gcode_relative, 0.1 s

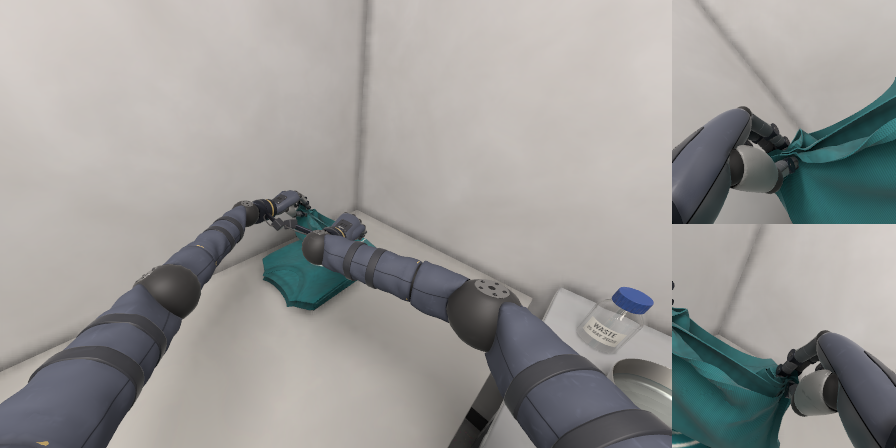R 741 66 996, 58 -5 -81, 73 -42 55, 0, tips 6 53 118, 22 51 123, 5 66 128, -13 55 122, -27 55 109. L 855 223 996, 56 -33 -76, -65 40 -65, 0, tips 21 -45 122, 21 -61 126, 4 -56 125, -13 -51 121, -27 -54 109. Base. Head 8 32. Camera 139 13 1412, 84 12 -53, 14 -99 0

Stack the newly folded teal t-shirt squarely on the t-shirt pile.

T1 G91 G1 X-5.8 Y5.1 Z-8.0 A0.5 B1.1 C0.0 S0.5
T2 G91 G1 X-5.4 Y4.6 Z-8.2 A0.2 B1.3 C-1.3 S0.6
